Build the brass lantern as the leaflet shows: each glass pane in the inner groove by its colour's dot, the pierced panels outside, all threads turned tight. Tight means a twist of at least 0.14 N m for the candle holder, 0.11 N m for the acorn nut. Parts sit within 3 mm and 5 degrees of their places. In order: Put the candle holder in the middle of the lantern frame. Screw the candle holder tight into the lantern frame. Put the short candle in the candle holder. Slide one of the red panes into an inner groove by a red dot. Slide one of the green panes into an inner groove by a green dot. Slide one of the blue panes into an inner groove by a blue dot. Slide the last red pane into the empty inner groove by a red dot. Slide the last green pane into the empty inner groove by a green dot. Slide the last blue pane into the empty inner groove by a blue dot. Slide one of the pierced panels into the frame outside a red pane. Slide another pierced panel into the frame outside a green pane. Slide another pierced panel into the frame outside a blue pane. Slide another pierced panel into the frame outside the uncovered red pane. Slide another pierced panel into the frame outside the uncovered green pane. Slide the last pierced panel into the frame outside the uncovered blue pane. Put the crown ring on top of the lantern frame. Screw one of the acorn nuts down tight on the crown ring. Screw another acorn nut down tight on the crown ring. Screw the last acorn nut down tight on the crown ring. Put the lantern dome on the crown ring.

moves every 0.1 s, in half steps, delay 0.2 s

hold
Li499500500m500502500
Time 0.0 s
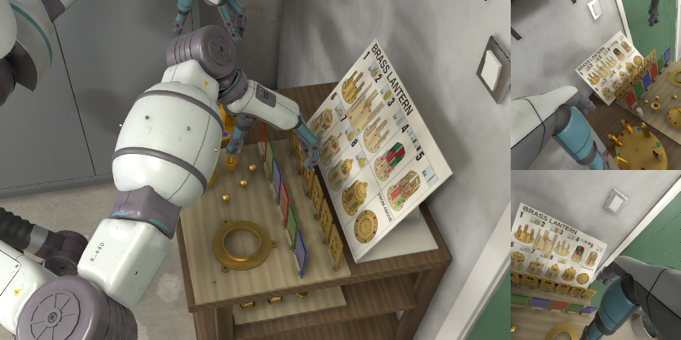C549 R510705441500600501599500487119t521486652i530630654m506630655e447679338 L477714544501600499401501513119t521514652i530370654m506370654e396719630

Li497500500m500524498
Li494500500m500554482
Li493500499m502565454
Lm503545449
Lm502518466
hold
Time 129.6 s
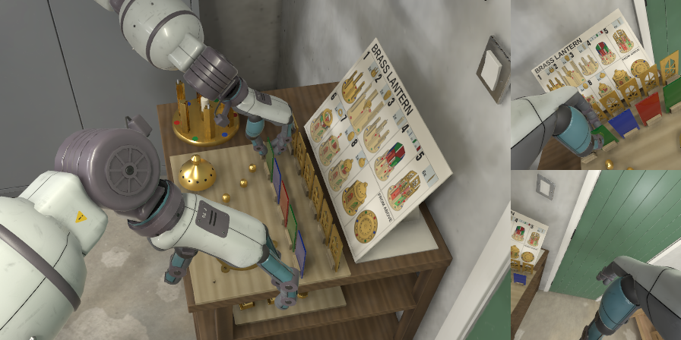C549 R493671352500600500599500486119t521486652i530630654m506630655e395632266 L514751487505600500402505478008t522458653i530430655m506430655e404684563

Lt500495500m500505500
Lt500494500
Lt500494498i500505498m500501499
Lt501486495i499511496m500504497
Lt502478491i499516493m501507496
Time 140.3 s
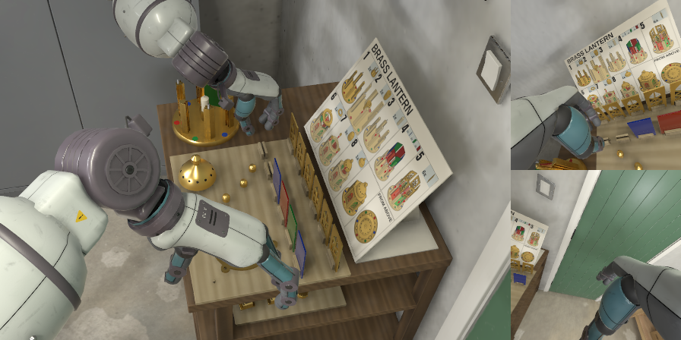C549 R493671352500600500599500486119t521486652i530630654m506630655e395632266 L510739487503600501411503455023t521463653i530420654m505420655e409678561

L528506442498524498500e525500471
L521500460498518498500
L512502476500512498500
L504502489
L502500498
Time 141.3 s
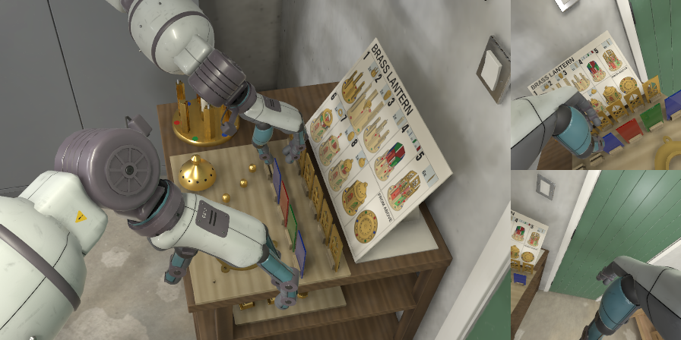C549 R493671352500600500599500486119t521486652i530630654m506630655e395632266 L518740470504600500402504479023t521463653i530420654m505420655e415678554

L500538498
L500540498
L500534500
L500522500e500506498
L500510500
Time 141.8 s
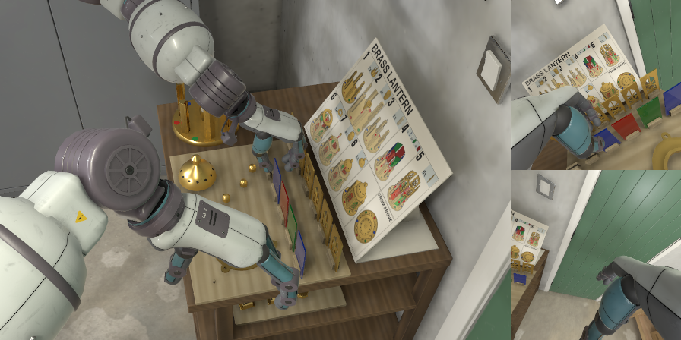C549 R493671352500600500599500486119t521486652i530630654m506630655e395632266 L518749470504600500402504479023t521463653i530420654m505420655e414683552

hold
hold
Lt500497500i500501500m500502500
Lt500494500i500504500m500505500
Lm500505500
Lt500495500i500504500m500505500
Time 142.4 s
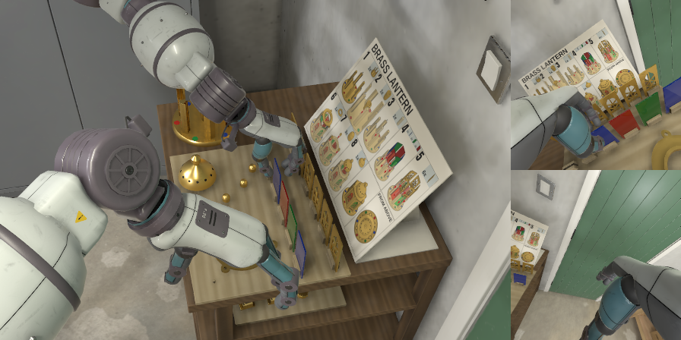C549 R493671352500600500599500486119t521486652i530630654m506630655e395632266 L518751470504600500402504479018t521461653i530422654m505423655e414683552

Lt500495500i500504500m500505500
Lt500495500i500505500m500506500
Lt500495500i500505500m500506500
Lt500495500i500505500m500506500
Lt500500499i500505500m500501500
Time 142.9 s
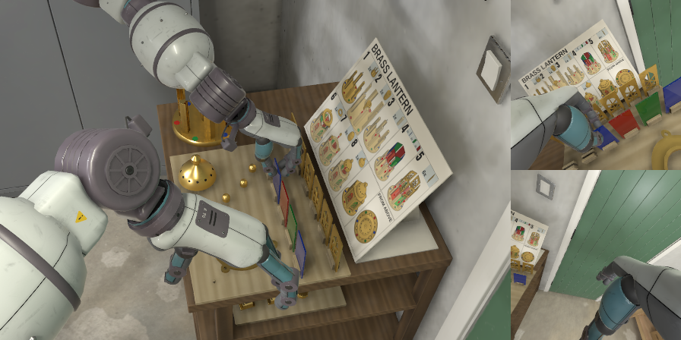C549 R493671352500600500599500486119t521486652i530630654m506630655e395632266 L518751470504600500402504479002t522453654i530430655m505432655e414683552

Lt500500499i500505500
Lt500492498i499502499m501504498
Lt501482495i499506497m501507497
Lt502474491i499511494m501509496
L500498500t503475491i499514494m501510496
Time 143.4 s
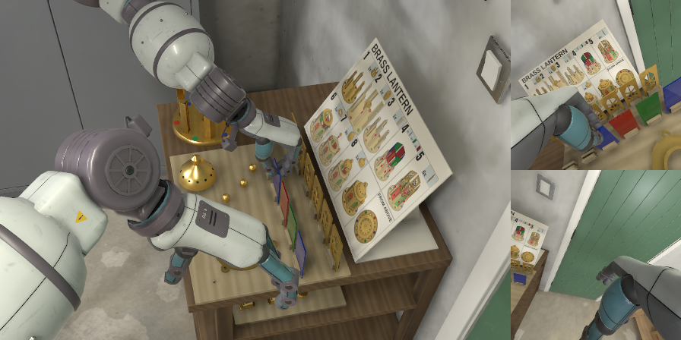C549 R493671352500600500599500486119t521486652i530630654m506630655e395632266 L518751470504600500402504479000t521451653i530432655m506433655e414683552

L500484500
L500466500i500514494m500510495
L500450500
L500438500e508468509
L500426500e510460510
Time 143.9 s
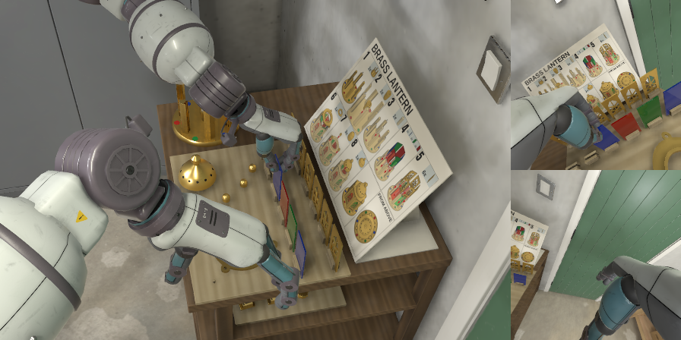C549 R493671352500600500599500486119t521486652i530630654m506630655e395632266 L518744470505600500402504479000t522450653i530432654m505433655e415681553

L496420503e506458511
L490426514500504500500e496460523
L481436528502512500500
L464462547502520502500
L454476563502526502500
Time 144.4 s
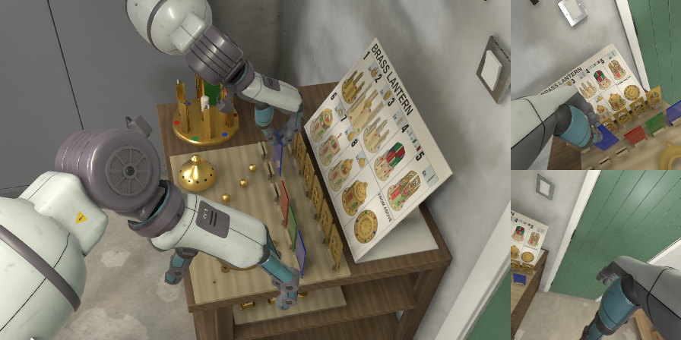C549 R493671352500600500599500486119t521486652i530630654m506630655e395632266 L515724474505600501401505485000t522450653i530432654m505433655e414670559

L444488575502530500500e420476579
L437490582502534500500e409472583
L436490584502536502500e402470580
L436494584502536502500e399470573
L438492584502536500500e396468565
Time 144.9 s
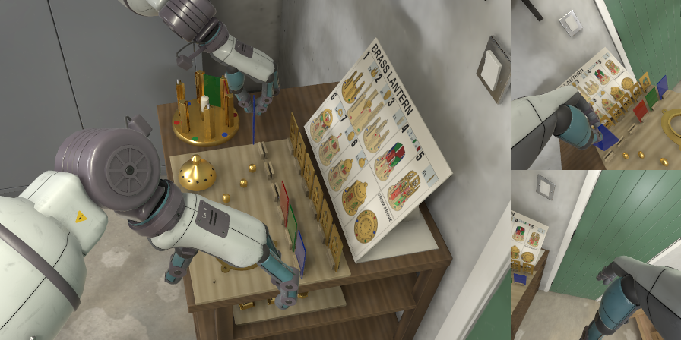C549 R493671352500600500599500486119t521486652i530630654m506630655e395632266 L499720495506600503401506515000t522450653i530432654m505433655e392664580

L436492586502536500500e396468557
L436496586502536500500e397468551
L436498586502536500500
L436500586502536500500
L436500586502536500500
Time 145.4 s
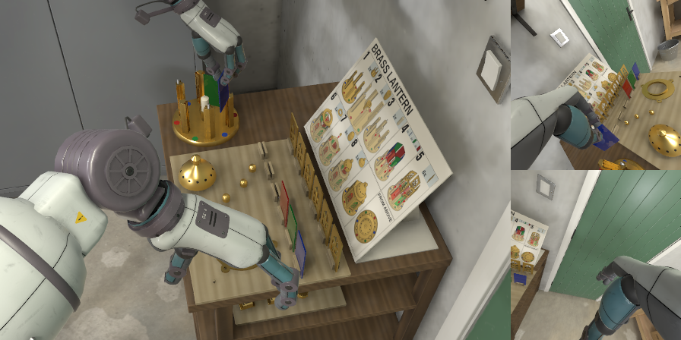C549 R493671352500600500599500486119t521486652i530630654m506630655e395632266 L483719516509599504411507545000t522450653i530432654m505433655e364655595

L439502582502534500500
L442500577502532500500
L453500565500526500500
L464502551500520500500
L477506532500514502500
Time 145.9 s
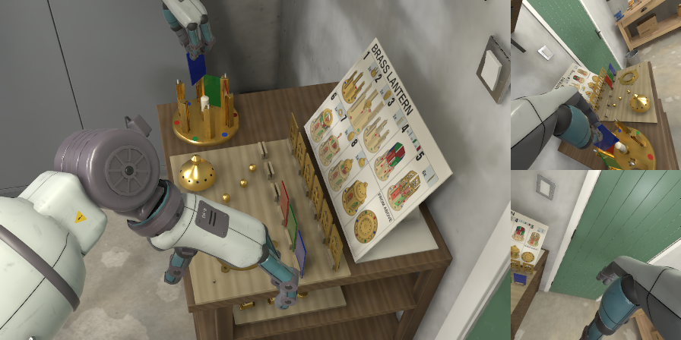C549 R493671352500600500599500486119t521486652i530630654m506630655e395632266 L466718538513599503429507570000t522450653i530432654m505433655e341651600

L489506518500508502500
L495504509
hold
hold
hold
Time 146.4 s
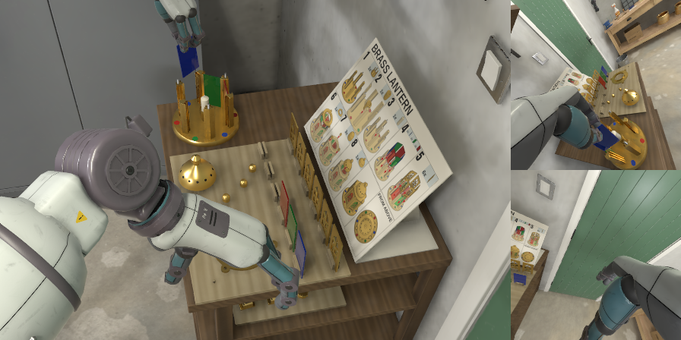C549 R493671352500600500599500486119t521486652i530630654m506630655e395632266 L464719542513599502433507574000t522450653i530432654m505433655e337651600

L500504500500504500500e504494499
L500508502502508500500
L503510504504508499500
L500516502502508502500
L500514502t502477491m501511495
L500512500500504500500
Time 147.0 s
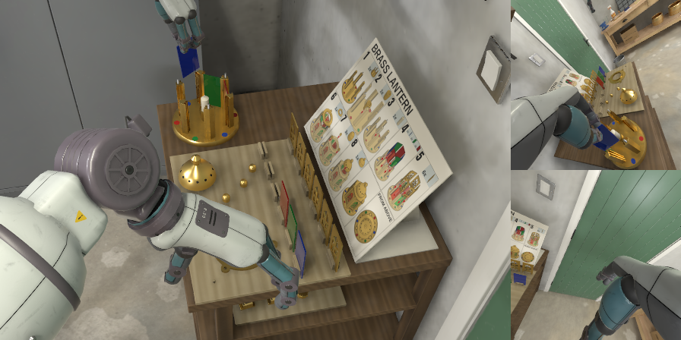C549 R493671352500600500599500486119t521486652i530630654m506630655e395632266 L464721542513599503437506577000t522450653i530432654m505433655e339651600

L500508498
L498506498
L498506498
L497506496
L497504496
